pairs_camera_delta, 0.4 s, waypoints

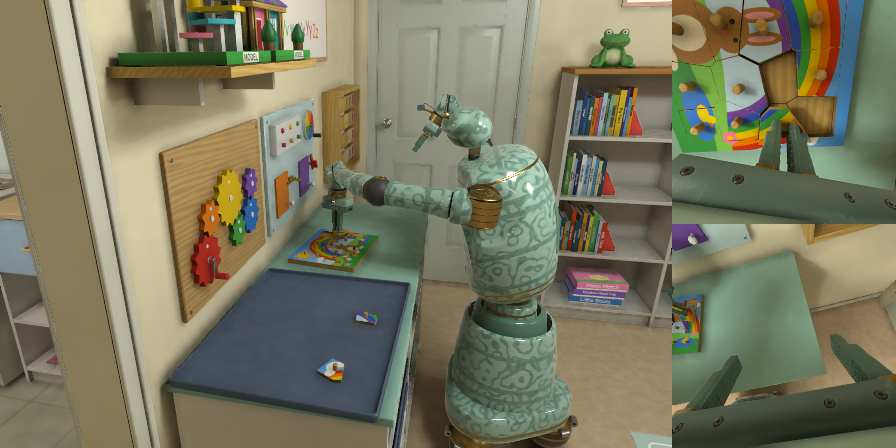R 338 -324 2003, -53 74 42, 25 -34 91, 110. L 6 13 1813, 0 94 33, -80 -20 56, 9. Base. Camera 686, -1 -94 -34

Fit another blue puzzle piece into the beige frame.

R: position x=+0 y=+0 z=+0 | L: position x=+0 y=+3 z=+1 rotation rx=+0.5 ry=+0.5 rz=-0.5 grip=-9 | base forward=+0 left=+0 turn_left=+0.0
